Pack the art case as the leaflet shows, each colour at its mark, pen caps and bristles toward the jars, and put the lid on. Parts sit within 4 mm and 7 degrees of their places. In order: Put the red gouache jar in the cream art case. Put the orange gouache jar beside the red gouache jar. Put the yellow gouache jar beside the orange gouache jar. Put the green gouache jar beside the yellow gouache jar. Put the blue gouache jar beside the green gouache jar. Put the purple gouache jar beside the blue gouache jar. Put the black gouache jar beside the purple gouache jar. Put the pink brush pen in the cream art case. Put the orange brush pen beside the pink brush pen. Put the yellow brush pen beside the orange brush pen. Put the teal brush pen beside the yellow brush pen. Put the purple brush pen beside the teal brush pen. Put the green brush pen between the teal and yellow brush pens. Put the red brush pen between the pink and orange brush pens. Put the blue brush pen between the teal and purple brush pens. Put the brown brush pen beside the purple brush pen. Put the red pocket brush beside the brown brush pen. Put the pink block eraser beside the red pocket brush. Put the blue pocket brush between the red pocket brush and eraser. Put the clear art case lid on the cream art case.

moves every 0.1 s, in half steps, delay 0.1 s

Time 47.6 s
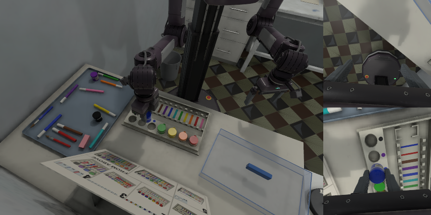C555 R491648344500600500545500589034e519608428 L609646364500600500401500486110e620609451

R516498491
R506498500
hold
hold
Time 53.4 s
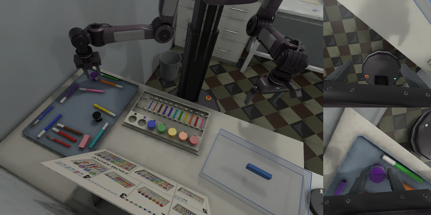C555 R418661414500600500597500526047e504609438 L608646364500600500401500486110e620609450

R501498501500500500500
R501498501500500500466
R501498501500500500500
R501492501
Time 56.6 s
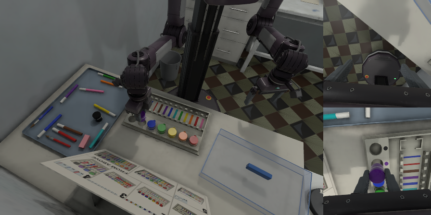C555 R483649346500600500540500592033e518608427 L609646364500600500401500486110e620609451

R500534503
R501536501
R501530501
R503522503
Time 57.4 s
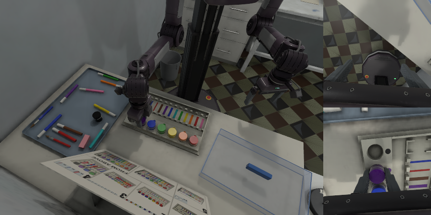C555 R483660346500600500540500592033e515609429 L609646364500600500401500486110e620609451

hold
hold
hold
R500496503
R500494503
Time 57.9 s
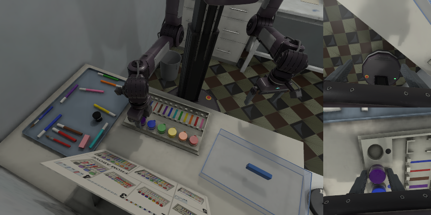C555 R483660346500600500540500592045e515609429 L608646364500600500401500486110e620609451

R501488501
R501480501
R500472503
R493468504500504500500
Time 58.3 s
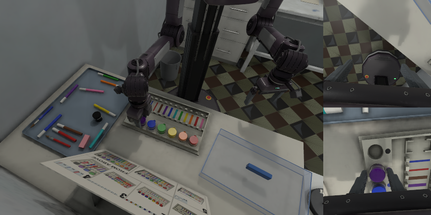C555 R483658346500600500540500592045e516609429 L608646364500600500401500486110e620609451

R478468506501512501500
R454474509501526501500
R430482509500538500505
R407490514500548500500
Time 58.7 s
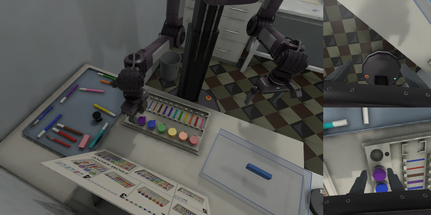C555 R477652347500600500549500587045e515608427 L609646364500600500401500486110e620609451

R391496517500558500500
R386498517499562501500
R387496515499560501497
R401496516500552503500
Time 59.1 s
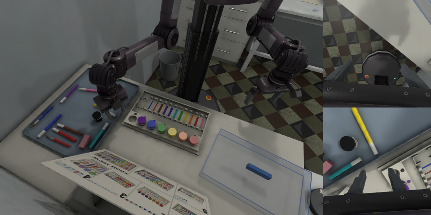C555 R454651350500600500581500559050e506607423 L608646364500600500401500486110e620609451

R421498514501542501500
R447498510500530500500
R467498505499518501500
R487498504500508503500
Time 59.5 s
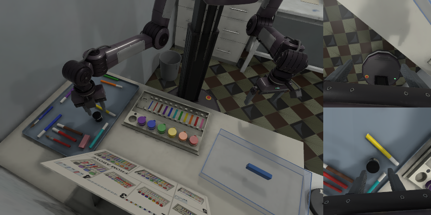C555 R436651352501600500596499529047e497603419 L608646364500600500401500486110e620609451

hold
hold
hold
R501504501
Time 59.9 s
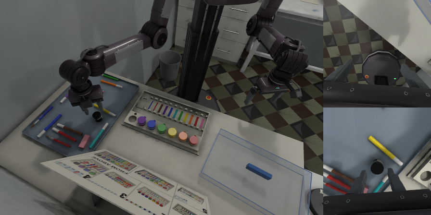C555 R434651353499600500597500526047e496603419 L609646364500600500401500486110e620609451

R501510501
R501518501
R501526501
R501530501
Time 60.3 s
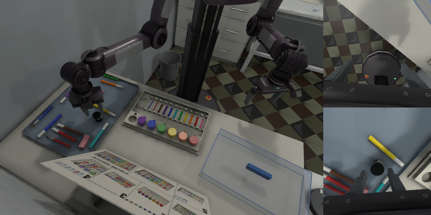C555 R434654352499600500597500526047e496603419 L608646364500600500401500486110e620609451

R503530503
R503522503
R503512503499500499460
R501504501499500499460
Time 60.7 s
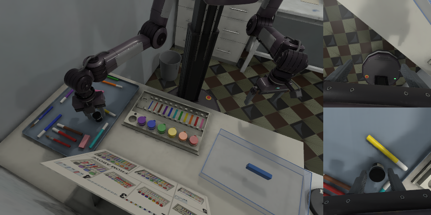C555 R434660352500600500597500526047e495603420 L608646364500600500401500486110e620609451

R501500501500500500460
hold
R503496503500500500460
R503496503500500500466
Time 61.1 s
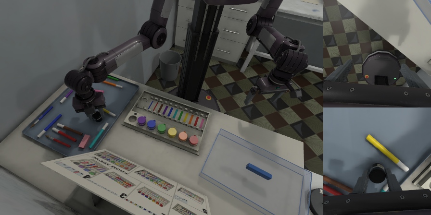C555 R434661352500600500597500526034e495603420 L608646364500600500401500486110e620609451

hold
R501492501
R501484501
R501470501
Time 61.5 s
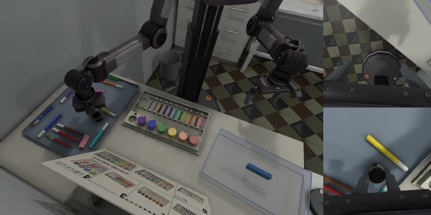C555 R434660352500600500597500526033e495603420 L608646364500600500401500486110e620609451

R504460502
R513454502500496500500
R528456501500490500500
R554464500500482500500
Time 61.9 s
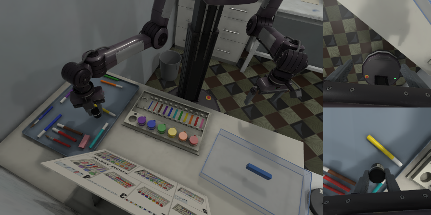C555 R436652352500600500596500528033e496603419 L608646364500600500401500486110e620609451

R578476500500476500500
R598486498500468500500
R611494497500462500500
R605498500500464500500
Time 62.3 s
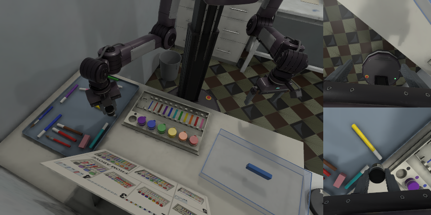C555 R454647351499600500588501548033e506607423 L609646364500600500401500486110e620609451

R588498499500470497500
R561498499500480497500
R537498499500488500500
R517500501500494500500
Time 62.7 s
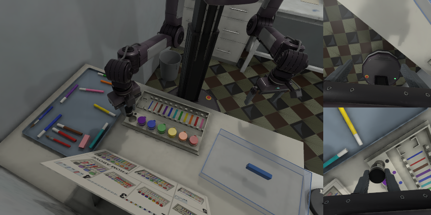C555 R471647351500600500577500564033e514608428 L609646364500600500401500486110e620609451

R507498502
hold
hold
R501504501
R501510501
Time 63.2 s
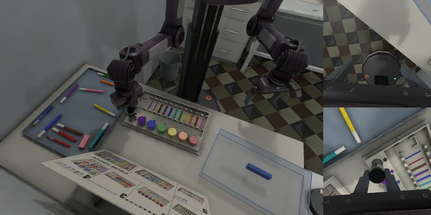C555 R472647351500600500576500565033e515609428 L608646364500600500401500486110e620609451

R503518503
R503526503
R501534501
R501536501
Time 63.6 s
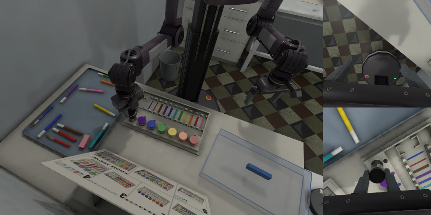C555 R472652351500600500576500565033e515609429 L608646364500600500401500486110e620609451

R501530501
R501522501
R501514501
R503506503500500500514
